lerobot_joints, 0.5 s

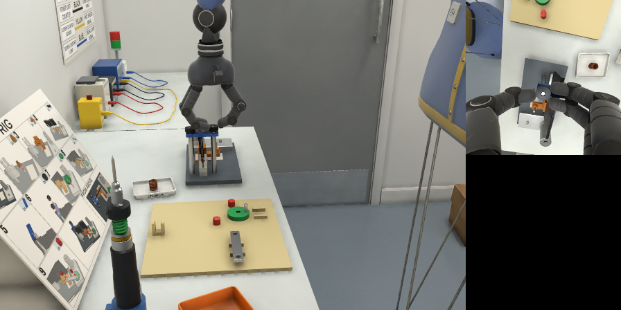R joints 103 36 -107 116 -76 5 159, 671 -136 137, 0 1 -100, 98 19 0, 22, tips 0 -23 158, 15 20 161, -15 21 160. Torso joints 687. Camera 622 989 520, 0 -93 -38, -100 0 -1
{"j1.pos": 103.3, "j2.pos": 35.5, "j3.pos": -107.4, "j4.pos": 116.3, "j5.pos": -76.5, "j6.pos": 5.4, "j7.pos": 158.6, "grip.pos": 14, "thumb_x.pos": 0.0, "thumb_y.pos": -23.4, "thumb_z.pos": 158.1, "index_x.pos": 15.2, "index_y.pos": 20.4, "index_z.pos": 160.5, "middle_x.pos": -15.2, "middle_y.pos": 21.0, "middle_z.pos": 160.2, "t1.pos": 687.3}

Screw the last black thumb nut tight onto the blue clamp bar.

{"j1.pos": 105.9, "j2.pos": 35.1, "j3.pos": -111.0, "j4.pos": 116.5, "j5.pos": -73.4, "j6.pos": 6.3, "j7.pos": 104.6, "grip.pos": 14, "thumb_x.pos": 0.0, "thumb_y.pos": -23.1, "thumb_z.pos": 158.3, "index_x.pos": 15.2, "index_y.pos": 20.6, "index_z.pos": 160.5, "middle_x.pos": -15.2, "middle_y.pos": 21.1, "middle_z.pos": 160.1, "t1.pos": 687.5}
